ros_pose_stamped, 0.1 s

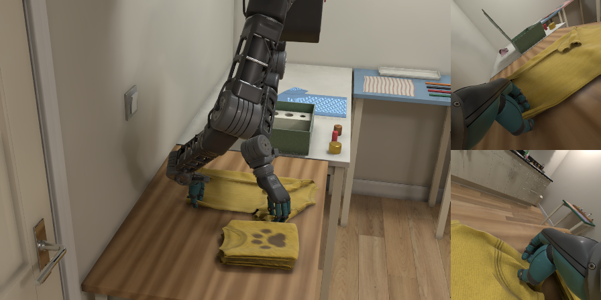R -6 189 15, 3 -1 -100, -72 69 -3, 21, tips 15 29 124, 21 65 124, 4 67 124, -13 63 122. L 255 148 15, -1 -7 -100, 8 99 -8, 23, tips 16 -29 123, 21 -67 125, 4 -68 125, -12 -68 122. Base. Camera -73 1683 965, 14 -89 -44, -99 -16 2
right_pose: {position: {x: -0.0060, y: 0.1892, z: 0.0153}, orientation: {x: -0.390, y: 0.920, z: -0.013, w: 0.012}}
right_gripper: {position: 0.0214}
right_thumb: {thumb_x: 0.0155, thumb_y: 0.0293, thumb_z: 0.1241}
right_index: {index_x: 0.0207, index_y: 0.0647, index_z: 0.1244}
right_middle: {middle_x: 0.0043, middle_y: 0.0665, middle_z: 0.1245}
right_ring: {ring_x: -0.0126, ring_y: 0.0631, ring_z: 0.1215}
left_pose: {position: {x: 0.2546, y: 0.1479, z: 0.0154}, orientation: {x: -0.042, y: -0.998, z: 0.038, w: 0.006}}
left_gripper: {position: 0.0229}
left_thumb: {thumb_x: 0.0156, thumb_y: -0.0294, thumb_z: 0.1235}
left_index: {index_x: 0.0209, index_y: -0.0670, index_z: 0.1254}
left_middle: {middle_x: 0.0041, middle_y: -0.0675, middle_z: 0.1252}
left_ring: {ring_x: -0.0124, ring_y: -0.0675, ring_z: 0.1216}
base: {forward: 0.0000, left: 0.0000, turn_left: 0.000}

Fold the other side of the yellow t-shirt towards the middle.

right_pose: {position: {x: -0.0043, y: 0.1871, z: 0.0123}, orientation: {x: -0.390, y: 0.921, z: -0.017, w: 0.014}}
right_gripper: {position: 0.0296}
right_thumb: {thumb_x: 0.0155, thumb_y: 0.0237, thumb_z: 0.1241}
right_index: {index_x: 0.0207, index_y: 0.0708, index_z: 0.1254}
right_middle: {middle_x: 0.0043, middle_y: 0.0706, middle_z: 0.1255}
right_ring: {ring_x: -0.0126, ring_y: 0.0698, ring_z: 0.1215}
left_pose: {position: {x: 0.2543, y: 0.1507, z: 0.0127}, orientation: {x: -0.042, y: -0.998, z: 0.037, w: 0.005}}
left_gripper: {position: 0.0131}
left_thumb: {thumb_x: 0.0161, thumb_y: -0.0391, thumb_z: 0.1215}
left_index: {index_x: 0.0210, index_y: -0.0600, index_z: 0.1239}
left_middle: {middle_x: 0.0041, middle_y: -0.0636, middle_z: 0.1242}
left_ring: {ring_x: -0.0125, ring_y: -0.0630, ring_z: 0.1216}
